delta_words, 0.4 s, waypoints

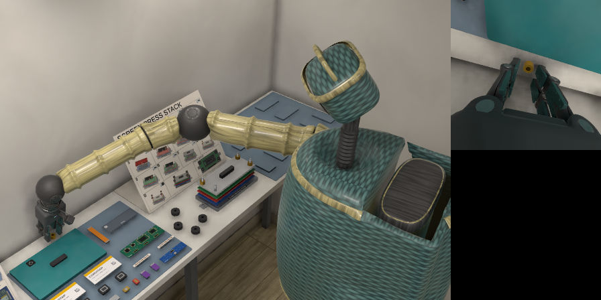R -568 1281 1283, -23 95 20, -65 1 -76, 33. Base. Camera 1306, 1 59 81, 100 -1 0

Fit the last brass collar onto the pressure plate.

R left 1 down 1 cw 1 close 25 B500500500
